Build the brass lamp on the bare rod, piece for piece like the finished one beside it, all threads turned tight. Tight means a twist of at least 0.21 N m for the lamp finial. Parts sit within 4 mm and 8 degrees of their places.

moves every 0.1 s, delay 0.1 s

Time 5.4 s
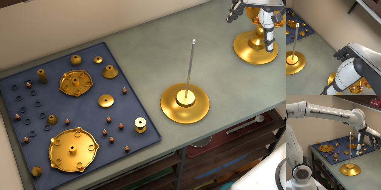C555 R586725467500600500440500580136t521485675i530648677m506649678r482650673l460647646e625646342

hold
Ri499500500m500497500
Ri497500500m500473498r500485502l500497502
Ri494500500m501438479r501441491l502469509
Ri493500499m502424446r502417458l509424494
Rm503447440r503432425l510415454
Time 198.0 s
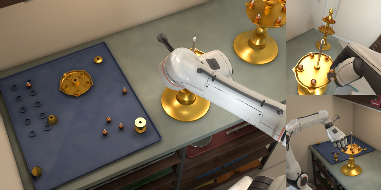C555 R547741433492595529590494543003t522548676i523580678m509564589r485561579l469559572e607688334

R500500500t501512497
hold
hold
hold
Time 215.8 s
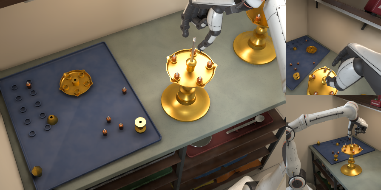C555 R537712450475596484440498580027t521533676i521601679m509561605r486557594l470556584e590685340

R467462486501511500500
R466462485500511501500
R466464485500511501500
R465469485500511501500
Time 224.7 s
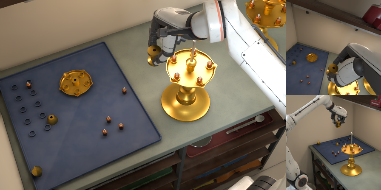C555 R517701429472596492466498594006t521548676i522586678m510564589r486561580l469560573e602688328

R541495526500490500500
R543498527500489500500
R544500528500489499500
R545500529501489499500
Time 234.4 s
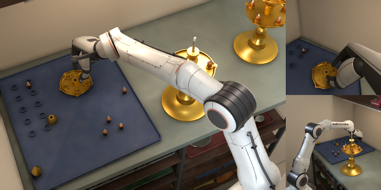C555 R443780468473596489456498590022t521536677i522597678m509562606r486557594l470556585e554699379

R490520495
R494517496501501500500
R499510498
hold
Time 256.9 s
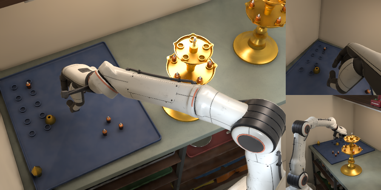C555 R444766431468594489457496590001t525550655i526582657m509562605r486557594l470555584e570688358

R505497501t500504500i501495500
Rt500504500i500495500
Rt500504500i500495500
Rt500501500i500499500
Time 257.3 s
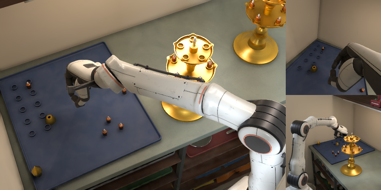C555 R445766432470595489456497590000t524555655i526576657m509562605r486557594l470555585e570688358

R498501500500495500500t500493500i499509499
R493504501500488500500t500487500i498514499
R490507503500484500500t500483502i498517500
R489507503500483500500t499486500i498515500
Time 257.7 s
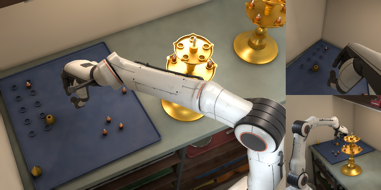C555 R442768432472595484443497582011t524543655i525589656m509562606r486557594l470555585e567689361

R488506503500482501500t499491500
R488506503500482501500
R488507503499482501500t500498499
R488507502499482501500
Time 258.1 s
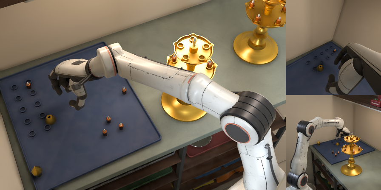C555 R436771432478595477423498563025t523534655i524599656m509562606r486557594l470555585e560693368

R488506502500482501500
R489505502500482501500
R488506502499482501500
R488507501499483501500
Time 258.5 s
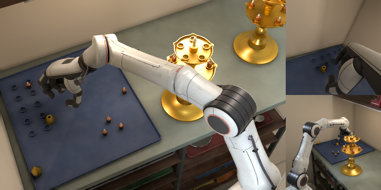C555 R430775433486595471407498536026t523533654i524599656m509562606r486557594l470555585e552700377

R488507501499483501500
R487507502499482501500
R487507502499482501500
R487507501499483501500
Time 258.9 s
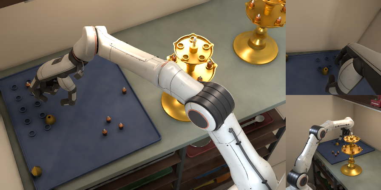C555 R425778433493595469401497513026t523533654i524599656m509562606r486557594l470555585e541711387

R488506501499483500500
R489506500499484500500
R491508499499486500500
R495511496499491501500
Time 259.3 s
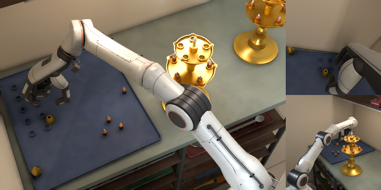C555 R420781434502595468401498488026t523533654i524599656m509562606r486557594l470555585e530729396

R498511495500496501500
hold
hold
R501499500
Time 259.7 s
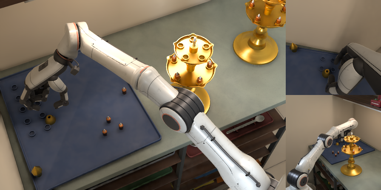C555 R419784432502595468401497484026t523533654i524599656m509562606r486557594l470555585e529731396

hold
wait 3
R502499499
hold
hold
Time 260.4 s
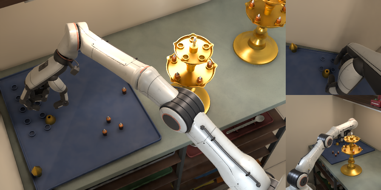C555 R420784432502595468401497484026t523533654i524599656m509562606r486557594l470555585e529731396

R501498500
R501499500
R503504495
R504511489
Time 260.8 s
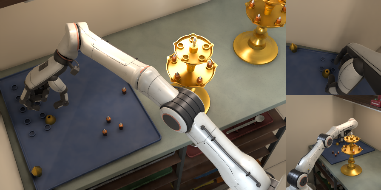C555 R419785432502595468401497485026t523533654i524599656m509562606r486557594l470555585e530729395

R505516486500501500500
R505521487
R503519491
R501515496
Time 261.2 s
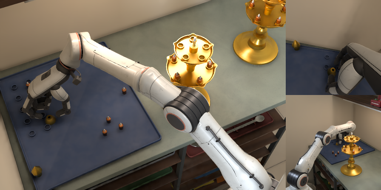C555 R421794426502594467401497485026t523533654i524599656m509562606r486557594l470555585e532723392

R501508499
hold
Rt500500501
hold
hold
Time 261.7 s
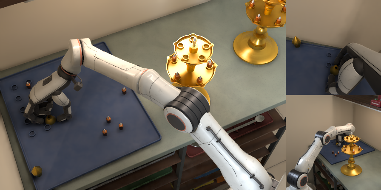C555 R421796426502595468401497485025t524534654i524599656m509562606r486557594l470555585e532724392

R501501500
R501503499
Rt499500501
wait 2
R500501500
R500499500t500503501i500497500
R500499500t500506500i500495500
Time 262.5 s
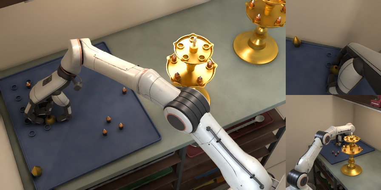C555 R421796426502595468401497485025t524534654i524599656m509562606r486557594l470555585e531724392

Ri501495500
Ri500495500
Rt500502500i500495500
Ri500500499
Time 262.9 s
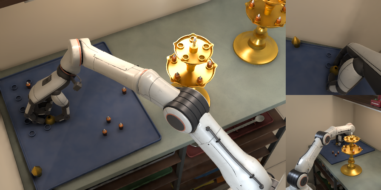C555 R421796426502595468401497485017t524539654i524593657m509562606r486557594l470555585e531724392

Rt500501499i500497498m500500499r500500499l500500499
Rt500505498i501494497m500499495r500500496l501500496
Rt501508497i502490497
Rm500500495r500500496l501501496
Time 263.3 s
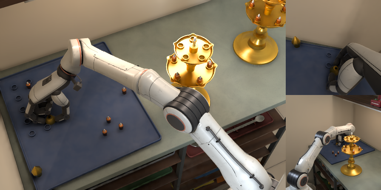C555 R421796426502595468401497485016t524540654i525592656m509562602r486557592l470555582e531724392

Rt501510497i502490497m500500495r500500496l501501496
Ri501490497r500500496
Rt501511496m500500496r500501496l500501497
Ri501490496m500500496r500501496l500501497
